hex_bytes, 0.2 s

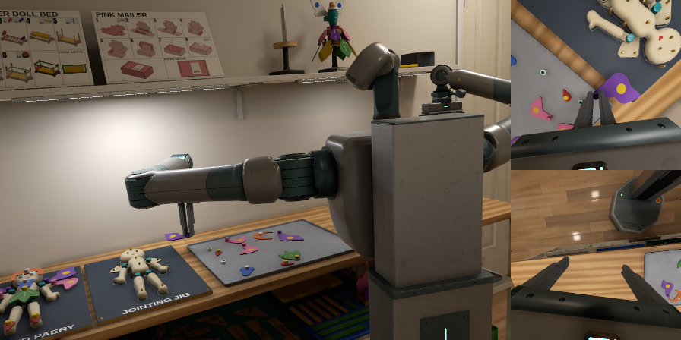R 647 245 1493, 0 100 0, -98 0 -19, 128. L -284 486 1493, 1 100 0, -97 0 25, 13. Base. Camera 1356, -1 18 98, 100 8 0

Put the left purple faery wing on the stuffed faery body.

7FF8047FF800800800000995A2D8017FF7FF7F7E67800800800
